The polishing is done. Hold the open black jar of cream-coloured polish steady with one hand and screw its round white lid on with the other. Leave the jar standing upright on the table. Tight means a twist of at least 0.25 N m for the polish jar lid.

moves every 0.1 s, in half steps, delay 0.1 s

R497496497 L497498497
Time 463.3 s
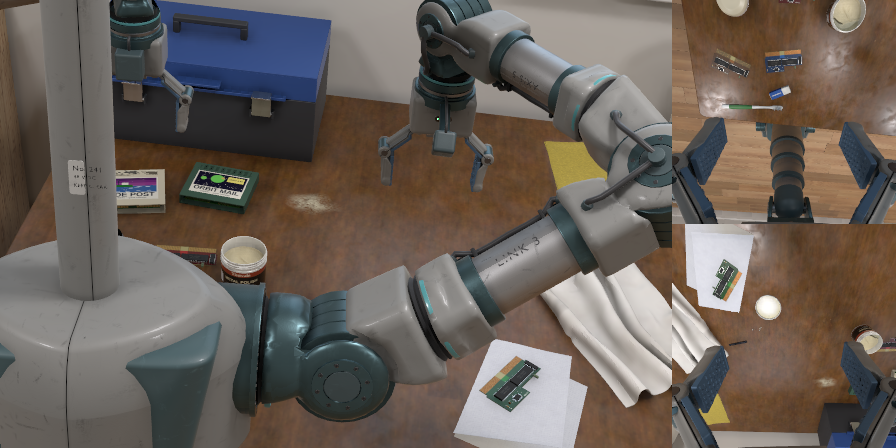C538 R539695530500600501400500503096e583644462 L448696552499600500600501497096e373655527

R497500499 L497502497e503516507
R499512498e499514507 L497512499e505538515
R499526498e501528508 L498526501e506558519
R498536501e502538510 L498538501e505570522
R498544501e503544512 L498548501498500501500e505574522
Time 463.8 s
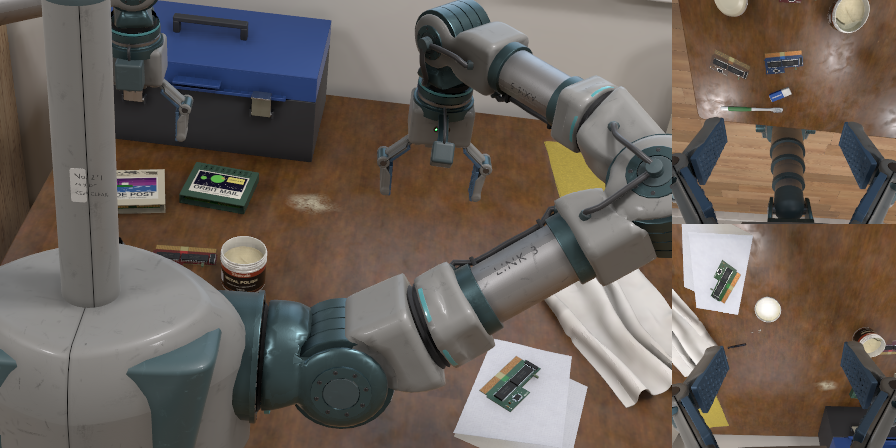C538 R539701530500600500400500503096e583650463 L448702553499600500600501497096e373666531

R497544499498500501500e503546512 L499546498e505570520
R497538497e502546510 L498540496e504564518
R498538496e502546510 L497540497e504562518
R498536496e504544509 L497536499e503558516
R497532499e502540510 L497532499e505552515
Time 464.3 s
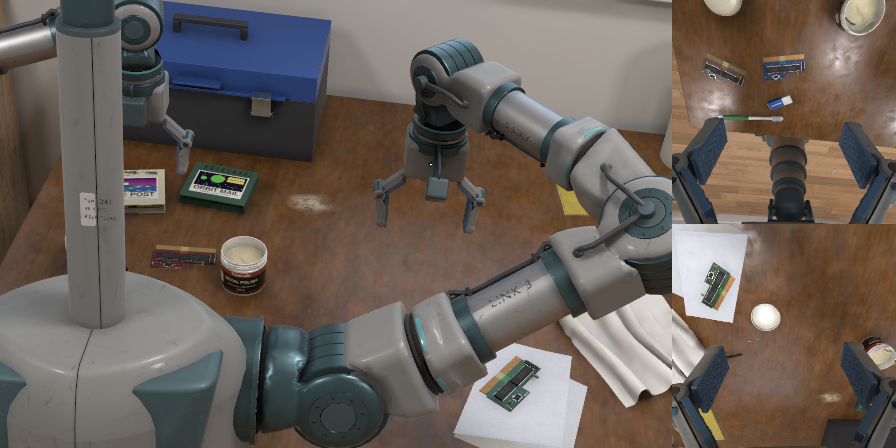C538 R539713530499600500400499503096e585663464 L448715553499600499600501497096e374684535

R497534499e503542512 L498534496e505554515
R498534496e503544512 L498536496e505554515
R499530498e502542510 L499532498e505550515
R497532499e502542510 L497532499e505552515
R497534497e503544512 L497534497e506554517
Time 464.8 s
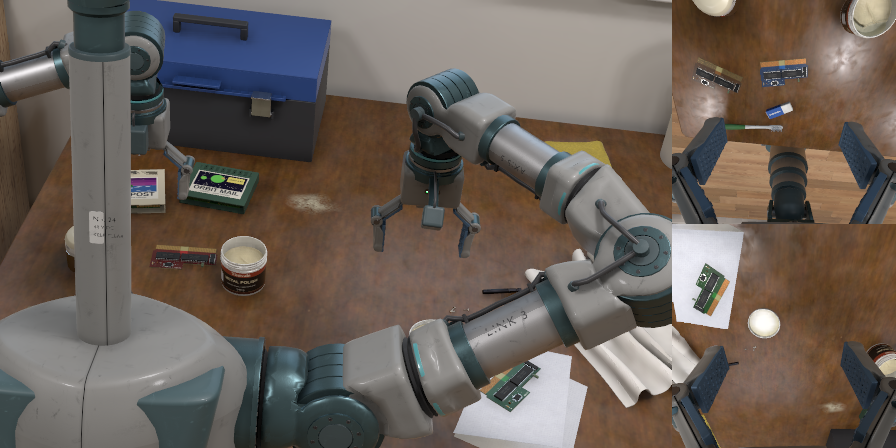C538 R539724530499600500400499503096e586675465 L448725553499600499600501497096e374698540

R498532496499500498500e503544512 L498532496e506552517
R498532496e505546511 L498532496e506552517
R498532496500500500500e504548509 L498532496e506554517
R498530496e504548509 L498530496e508554518
R498522496e504546509 L498522496e510550517
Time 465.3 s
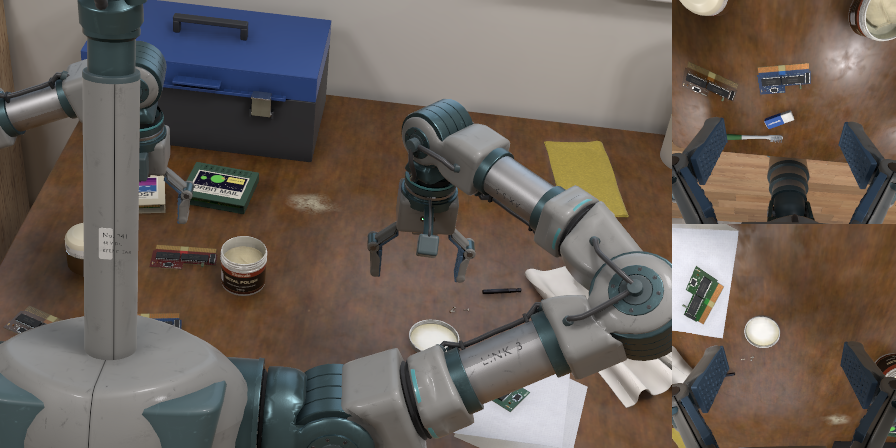C538 R539734530500600500400500503096e588689467 L448735553499600499600501497096e375712544

R498508496502500499500e501528506 L498510496502500499500e510532513
R498498495e499508503 L498498495
Re499496503 L498494495
hold
hold
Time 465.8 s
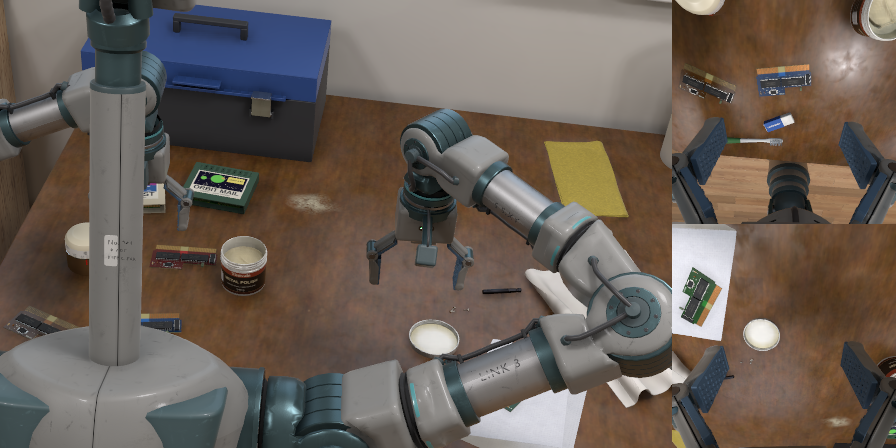C538 R539735529500600501400500503096e588693467 L448736552500600500600500497096e376715546

hold
R508502512500508500500
R515506524500516500500
R523514536500520500500
R531522545500524500500
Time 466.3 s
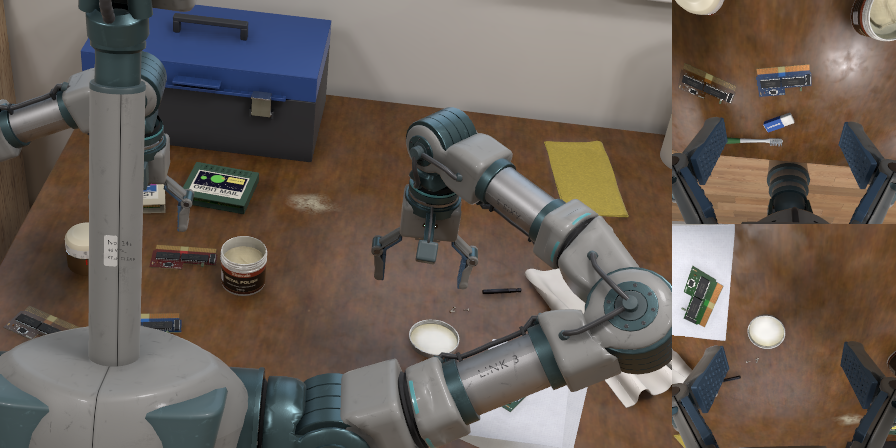C538 R542737535500600500401500513096e588692469 L448736552499600500600501497096e376716546

R536536550500528500500
R536550552502532499500
R529564544502532499500
R521572532502530499500
R512566517502526499500
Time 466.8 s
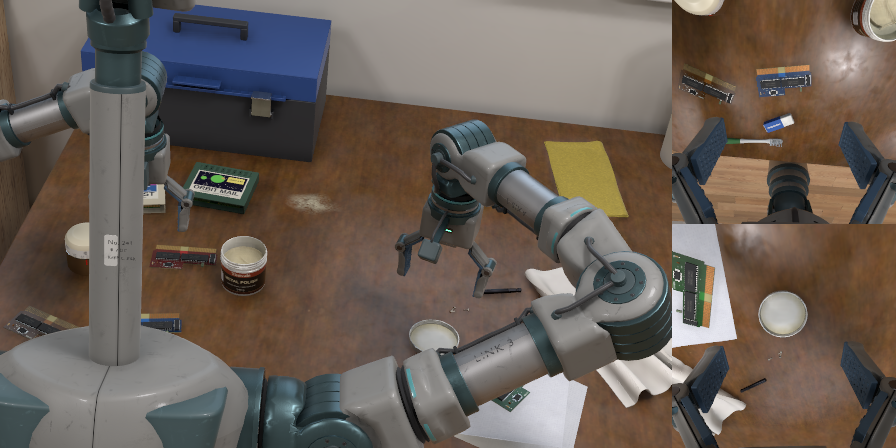C538 R551752548499600499409500541096e587694476 L448736552499600500600501497096e376716546

R505556506502522499500
R500542500502516499500
R497528499502510499500
R499512498
hold
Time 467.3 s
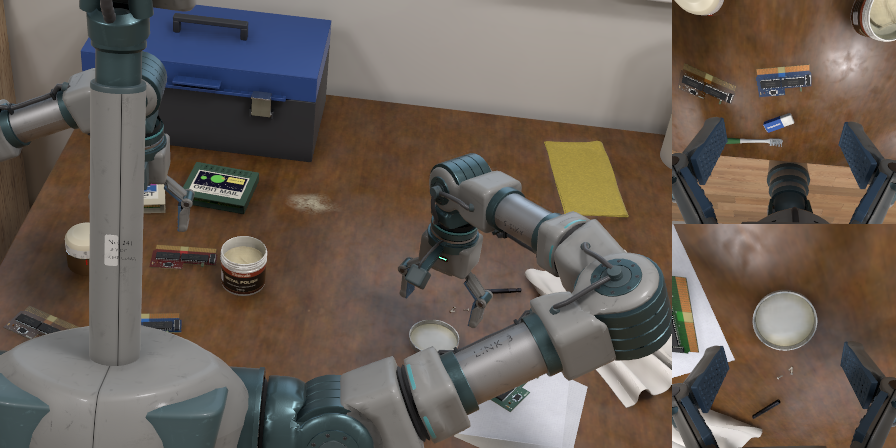C538 R552763549500600500415500553096e588696478 L448736552499600500600501497096e376716546

R498496496
hold
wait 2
R497496497
R496494495
hold
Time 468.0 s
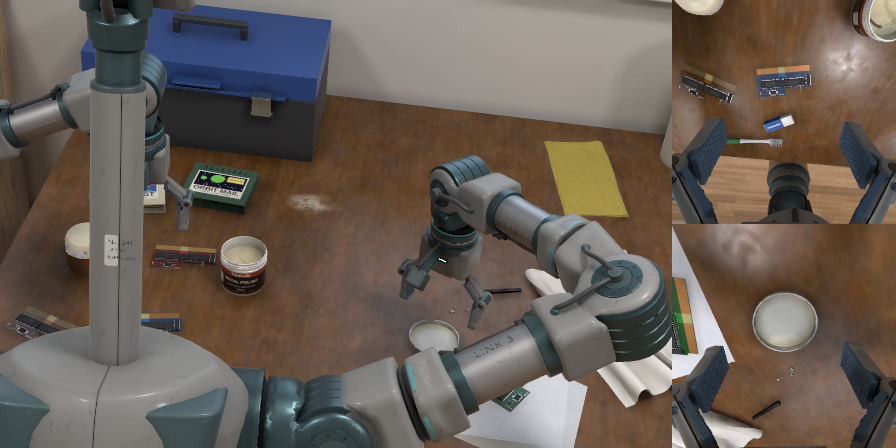C538 R552763549500600500415500553096e588696477 L448736552499600500600501497096e376716546

hold
R499496498
hold
R499504498500500500495
R497520497
R497534497500500500493
R497544499
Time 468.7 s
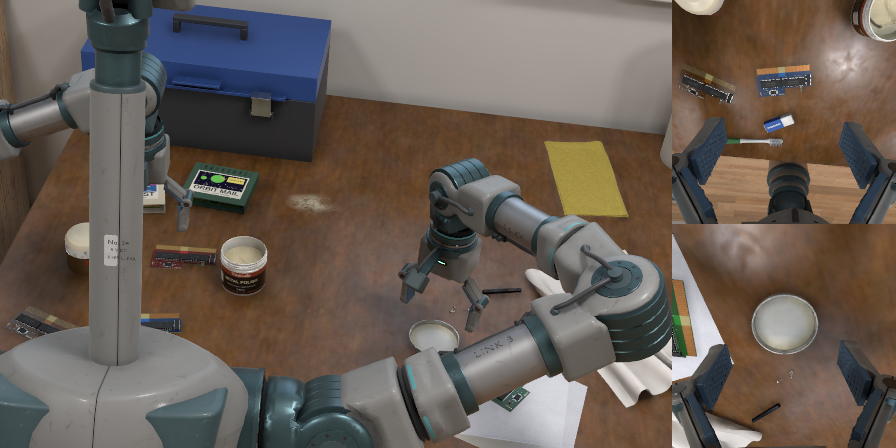C538 R552767549500600500415500553089e588697478 L448736552499600500600501497096e376716546

R498544496
R498534496
R497518499
R499504498
hold
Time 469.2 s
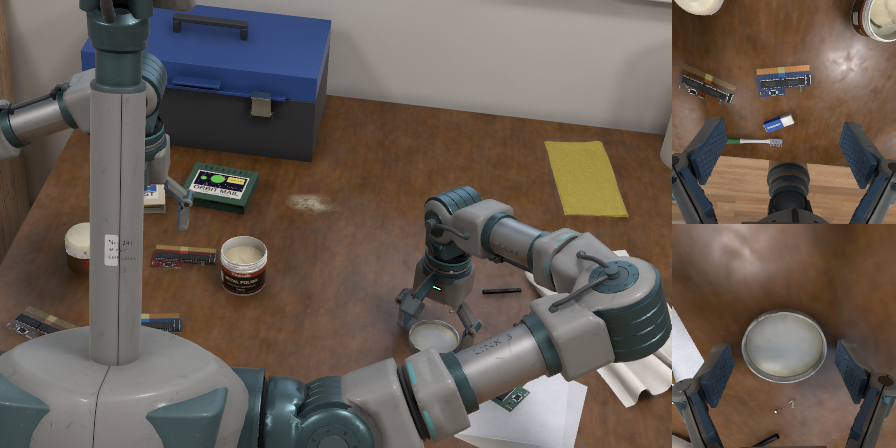C538 R552776549500600500415500552088e589699480 L448736552499600500600501497096e376716546

hold
R497496497500502500460
R497496497500502500460
R499496498500500500460
R499496498500498500460
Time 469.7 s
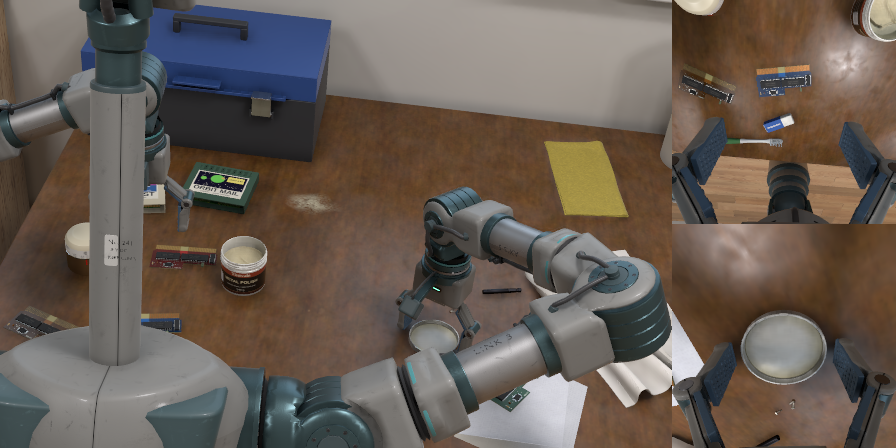C538 R552776549500600500415500553074e589699480 L448736552499600500600501497096e376716546

R499498498500500500490
R499498498500500500490
R499498498500500500490
hold
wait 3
R499484498 L503496503504502489500e483502497
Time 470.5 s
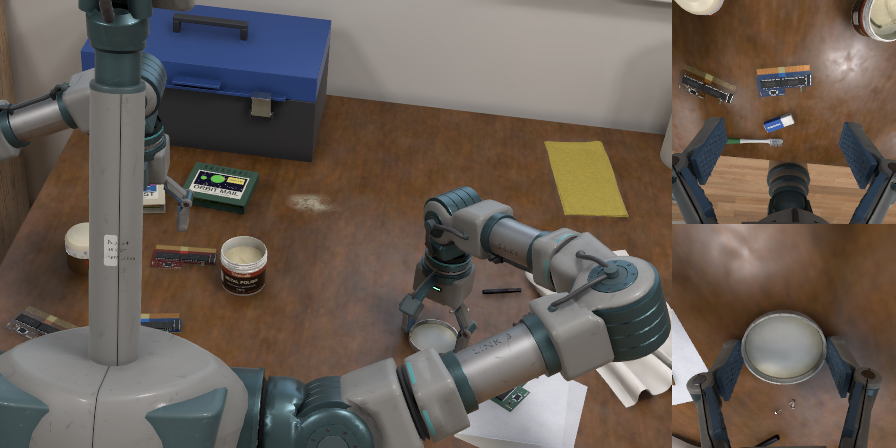C538 R552776549500600500415500553073e589699481 L448736552500600500600500497096e376716546

R497468499500502504500 L508496507505506478500e467494491
R497452497498504514500 L511496510508508468500e454494486
R494440496493506523500 L515498513510510463500e452510486
R490426498491508533500 L520496520511510460500e458530490
R482416504488512543500 L524496524509512456500
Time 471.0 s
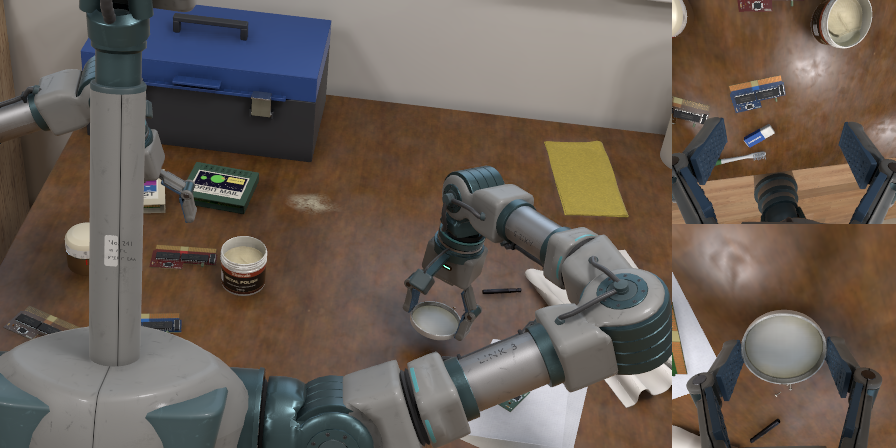C538 R551763549482598496419487557073e590701476 L452736556529596506595472488096e365717542

R467414509487514550500 L528498523510512454500
R448420517488514551500 L529498524512512453500e476578495
R431434522488514551500 L530496524511512451500
R418448526488514551500 L532496523511512451500
R410462530488514551500 L533496520511512451500
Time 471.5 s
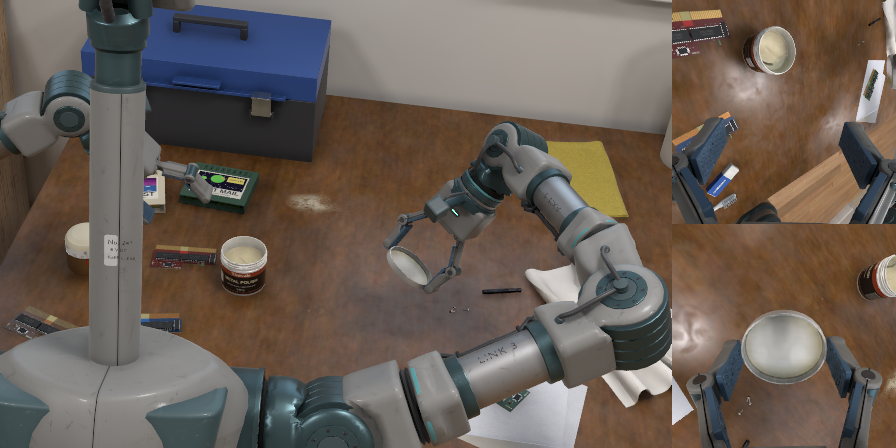C538 R536744554439579491439461569073e589700480 L461736563568573508572436473096e358736540

R407472531489514553500 L532496518511512451500
R406478534489516553500 L533496516513512450500
R407478533489516553500 L534494513514512452500
R408478530489516553500 L536494508512512453500
R411480527488516551500 L536494506509512452500
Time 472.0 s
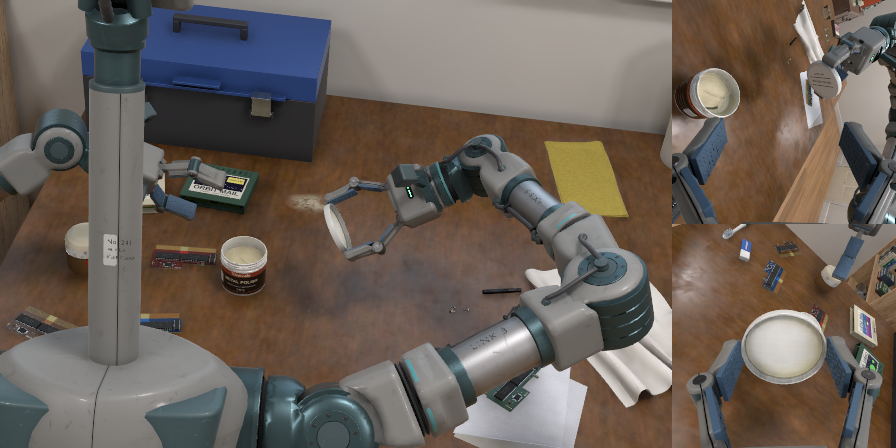C538 R511737563408539494472447580073e587705491 L471735568593536505534416458096e359757536

R422482522489514549500 L530494504510510454500
R435486516490514546500 L524494500510510458500
R452490511492512536500 L518494496507508466500
R469494503493510527500 L512496497506506475500
R482496499497506517500 L505496496504502485500
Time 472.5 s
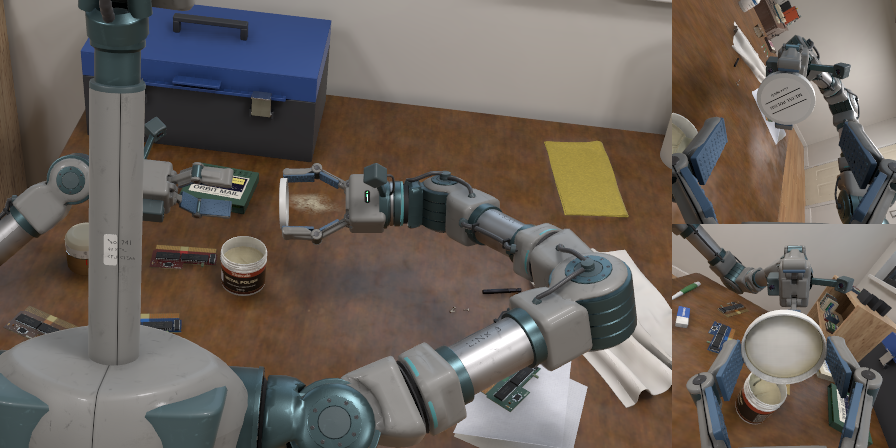C538 R495734568400503503501450586073e587713497 L478734569600502497500413450096e367775531

L500498496500500496500
hold
hold
L519502494500502500496
L540504491500502500492e527500512
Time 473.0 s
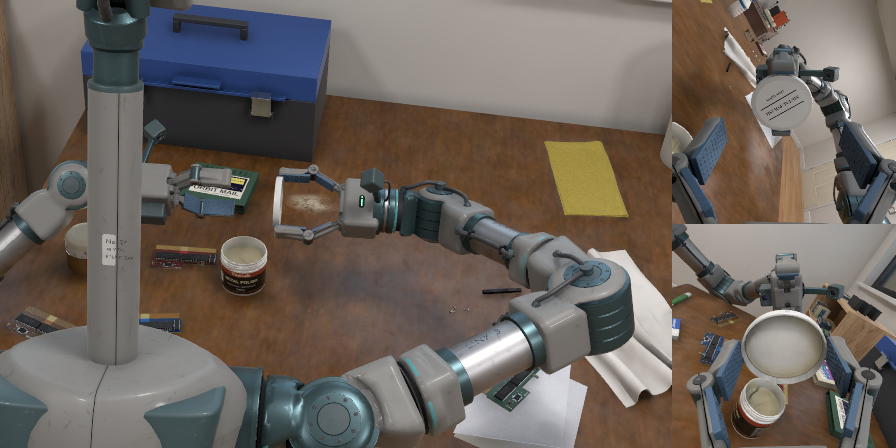C538 R494734568400500503503450586073e587714497 L478734569600500498499414449093e368776531

L502498499500500500500
hold
R504498498
hold
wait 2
Le485480507
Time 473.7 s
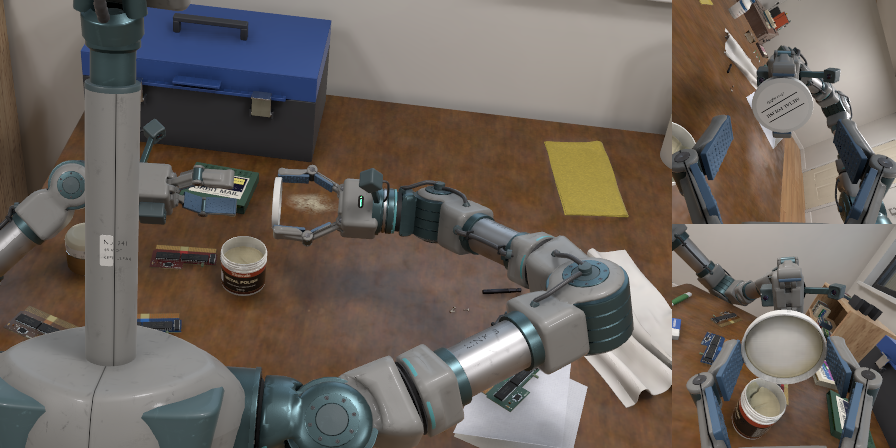C538 R494734568400500503503450586073e587714497 L477734569600500498499414449088e368776531

Le460450514
L501494497e450430516
Le456430513
Le466434511
L496496500e474438510
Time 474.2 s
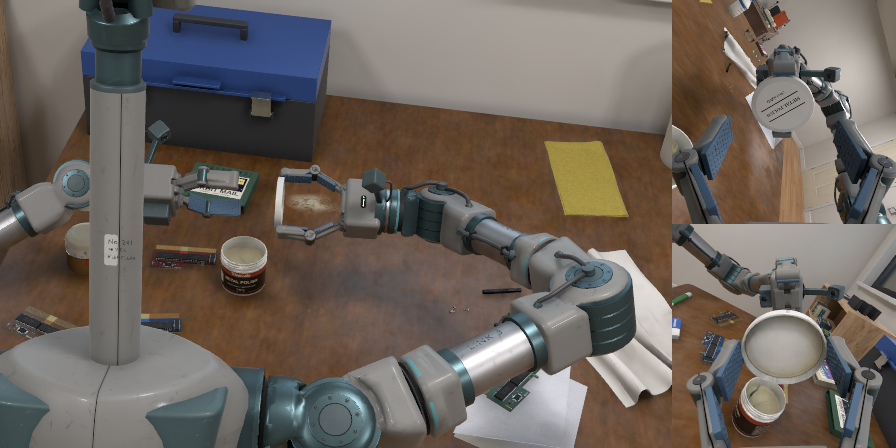C538 R495734568400500504503450586073e587714497 L479735568600500498499414450088e357759534

Le480442509
Le486446508
Le490450507
Le494454505
Le495458504
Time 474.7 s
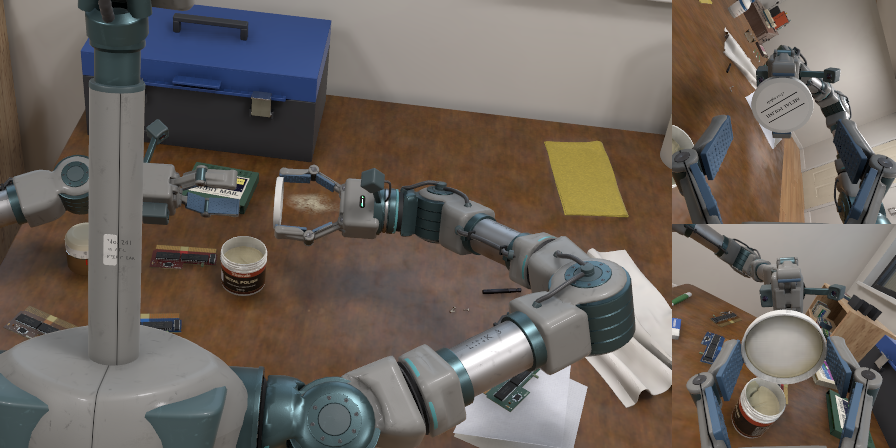C538 R495734568400500503503450586073e587714497 L478735569600500498499414450088e351744536

hold
hold
hold
hold
L516500493
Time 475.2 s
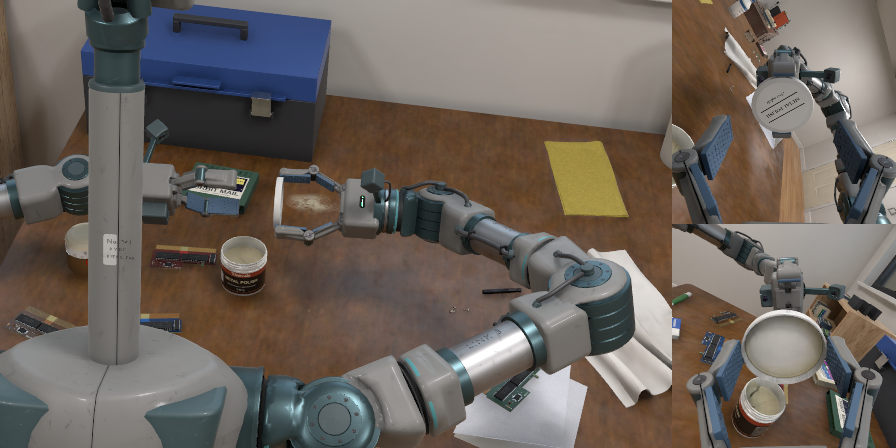C538 R495734568400500503503450586073e587714497 L478735569600500498499414450088e351740536

L537504490
L551504490500502500500e545522521
L554504489e551528521
L544502491e542524516
L529496496
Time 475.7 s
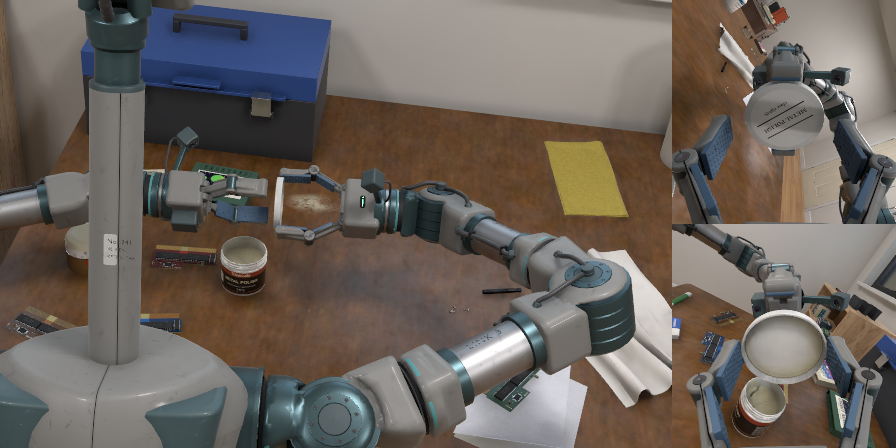C538 R495735568400500503503450586073e587714497 L491736567600500496498414449088e361744541

L512496497
L501496497
hold
L497498497499500498460
L498498496499500498460
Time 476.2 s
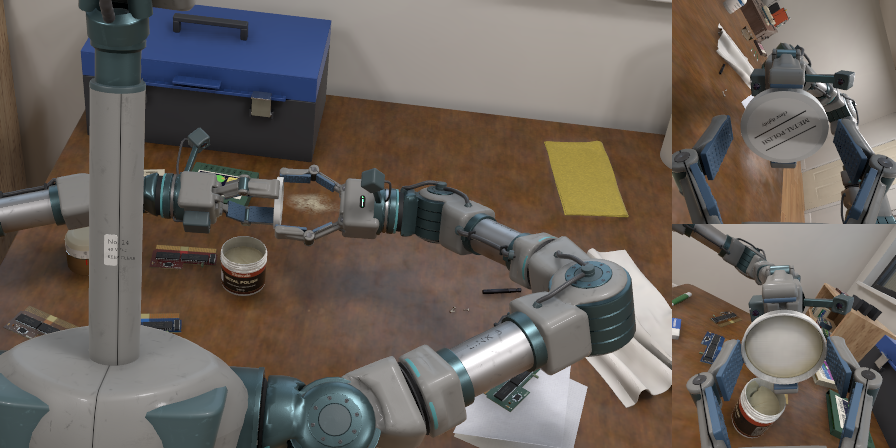C538 R495734568400500504503450586073e587714497 L493736567600500497498414450086e363744542

L499496498500500500460
L499496498500500500460
L499496498500500500490
L499498498500500500490
L499498498500500500490
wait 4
R497496497500500500515
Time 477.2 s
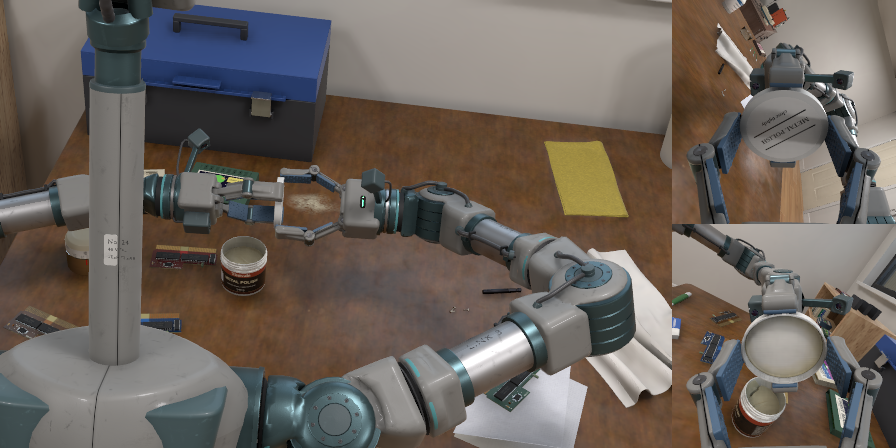C538 R495735568400500504503450586073e587714497 L493736567600500497498413450073e363745542

hold
hold
hold
R505498498500500500508 L494496496501500502500
R516498497 L488496497500498509500
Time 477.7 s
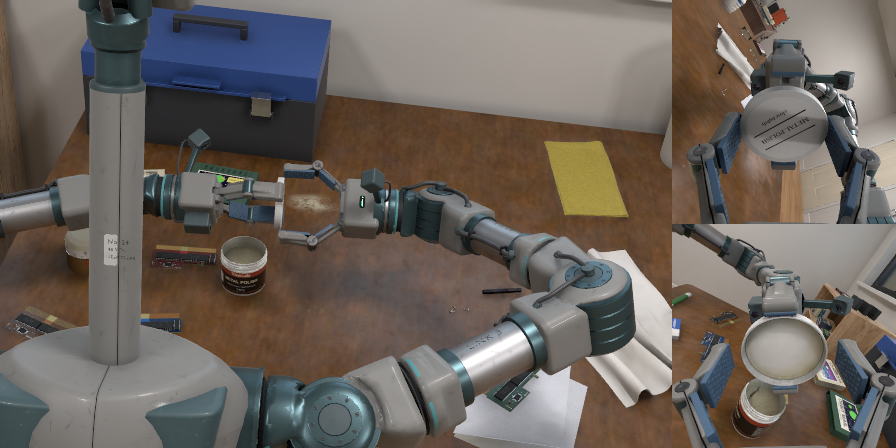C538 R495735568400500504503450587090e587714497 L493736567600500497498413450073e363744542

R525498497497504499500 L484498498495494518500e485446500
R529498496493510499500 L482498499493492527500e487418499
R531504490488516499500 L479498503492490536500e491384495
R530514484481522497500 L476500506489488544500
R518522481479526496500 L476502511489488549500
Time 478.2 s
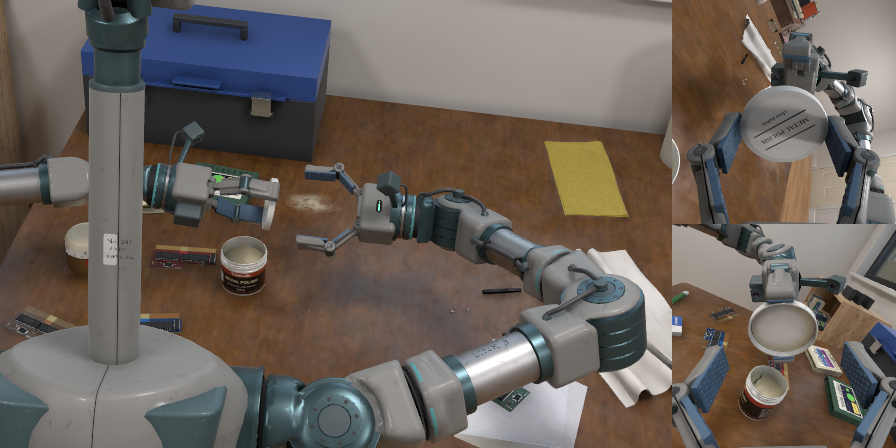C538 R503736567401501513511456589096e592717487 L488737567597524503522413456073e359717540

R499530478479526496500 L479502516488486551500
R484534479479526496500 L482504519487486550500
R478534481479528496500 L486504522489486549500
R476534487479528496500 L491504524489486549500e578420484
R479536492479526496500 L495504522487486550500e584444493
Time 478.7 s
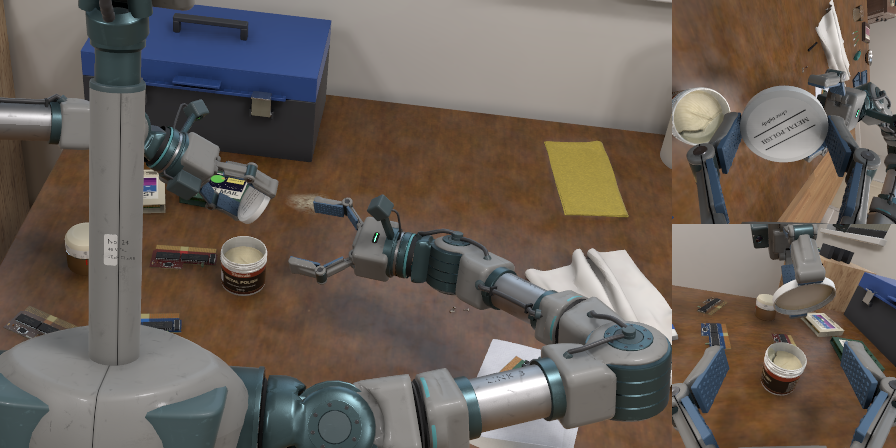C538 R501746562408509537534475591096e595722477 L483739573575565509565429471073e373687534

R480540496479526496500 L496508521487486550500e589470502
R482540499479526496500 L496514521489486549500
R484538503479526496500 L497518517489488549500
R485540505478526495500 L498520510489488549500e596510509
R486536504479524496500 L497522503488488547500
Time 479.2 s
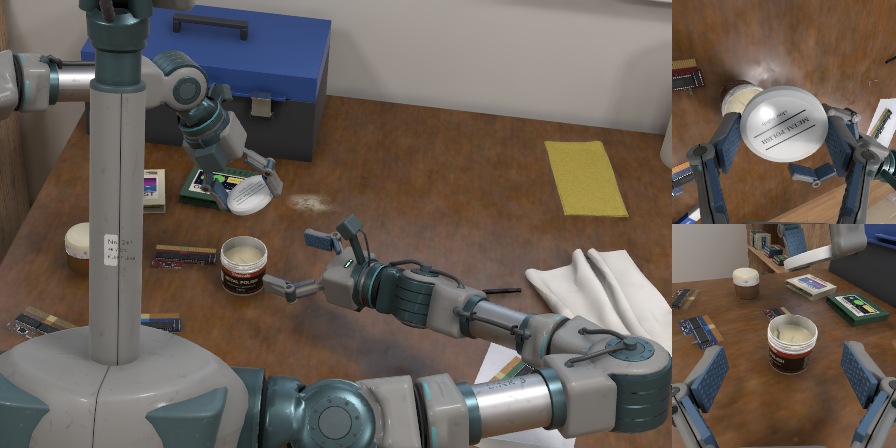C538 R496757562420521556556492583096e595726478 L482743580536593507593465488073e396682534

R491526504483520497500 L496522502488488543500
R495516502490514498500 L497518497490490537500
R494508501496508500500e496502515 L497514493493494529500e565532508
R496504500 L498510495496496520500e540534511
R496498500 L498504496e523522507
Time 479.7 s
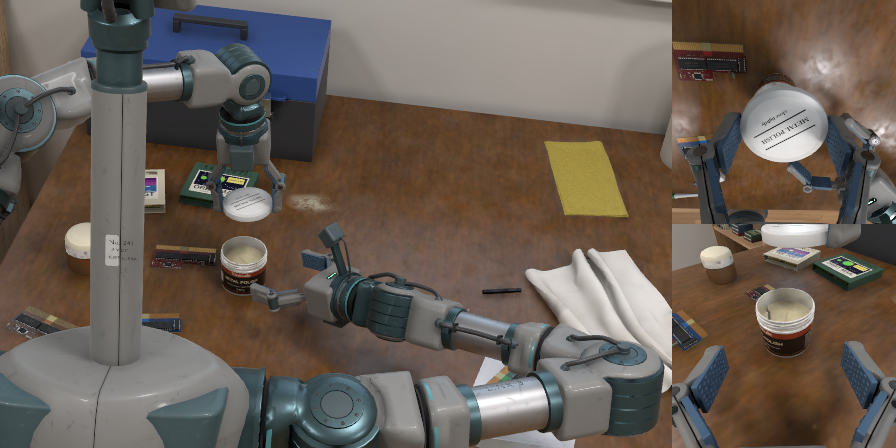C538 R494764564429529564567500574096e595729481 L481747581501600501600499499073e414687535

hold
hold
hold
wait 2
R497496499 L496496495
L494496496
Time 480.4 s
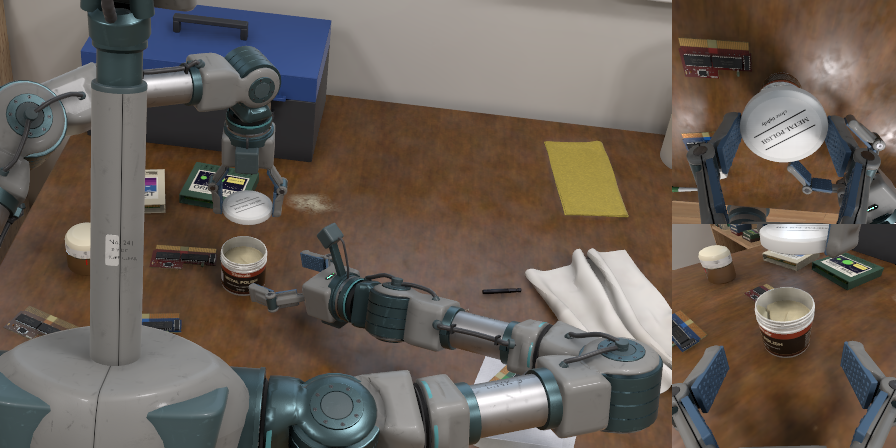C538 R494764564429529564567500574096e594729481 L481748580500600500600500500073e414687535

hold
hold
hold
R491508509
R481520517
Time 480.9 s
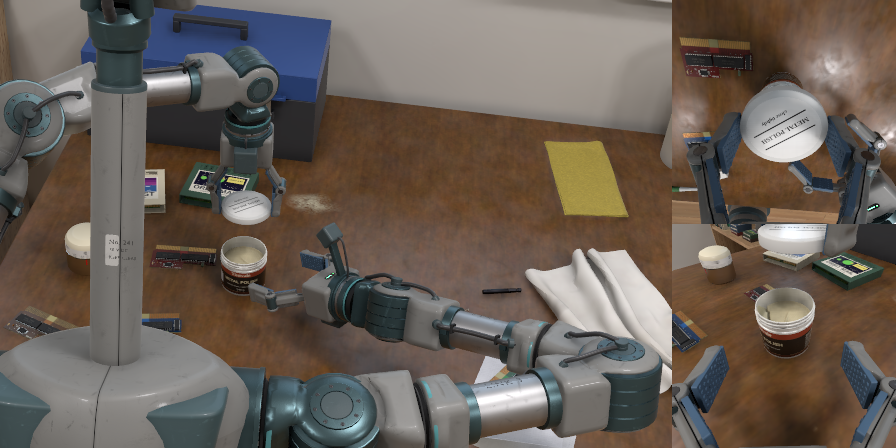C538 R493765565429529564567500574096e594730483 L481748580500600500600500500073e414687535

R470528527
R463530534501500497495
R457522537
R460514533500500500492
R468508526
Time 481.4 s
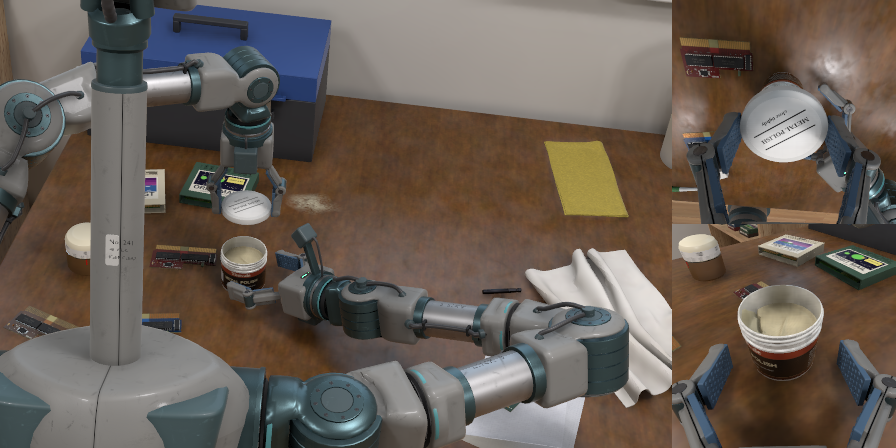C538 R484772574428529563566500575088e587731500 L481748580500600500600500500073e414687535

R477502517
hold
R496496500
R499496498
R499496498500500500460
R499496498500500500460
